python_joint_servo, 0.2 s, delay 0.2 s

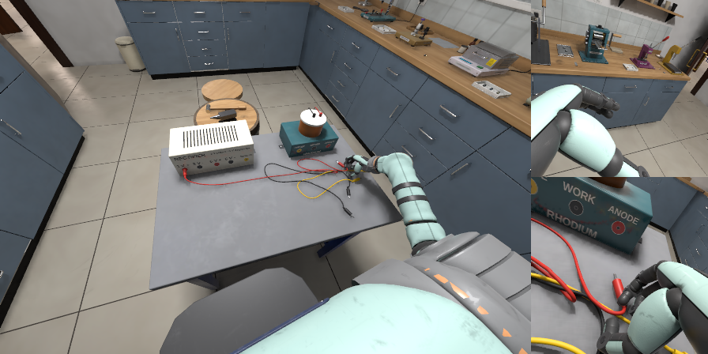R joints -1 41 28 85 81 -70 17, 412 -555 10, 13 31 -94, 93 -36 1, 9, tips 14 24 91, 15 55 92, 5 36 61. L joints 122 103 -75 123 -147 107 -68, 483 361 544, 84 -24 -49, -21 -97 12, 81, tips 13 10 103, 18 -89 104, 3 -89 105. Torso joints 233. Base. Head -23 47. Camera 135 -32 587, 52 -27 -81, -39 -92 5
right.servo_j([-0.014, 0.708, 0.496, 1.477, 1.406, -1.223, 0.291])
right.gripper.move(0.009)
right.move_thumb(0.014, 0.024, 0.091)
right.move_index(0.015, 0.055, 0.092)
right.move_middle(0.005, 0.036, 0.061)
left.servo_j([2.136, 1.800, -1.315, 2.155, -2.563, 1.868, -1.188])
left.gripper.move(0.081)
left.move_thumb(0.013, 0.010, 0.103)
left.move_index(0.018, -0.089, 0.104)
left.move_middle(0.003, -0.089, 0.105)
torso.move(0.233)
base.move(0.000, 0.000, 0.000)
head.move(-0.406, 0.821)

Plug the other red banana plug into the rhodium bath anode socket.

right.servo_j([-0.017, 0.713, 0.497, 1.488, 1.406, -1.229, 0.309])
right.gripper.move(0.014)
right.move_thumb(0.015, 0.021, 0.090)
right.move_index(0.014, 0.058, 0.091)
right.move_middle(0.005, 0.037, 0.063)
head.move(-0.405, 0.818)
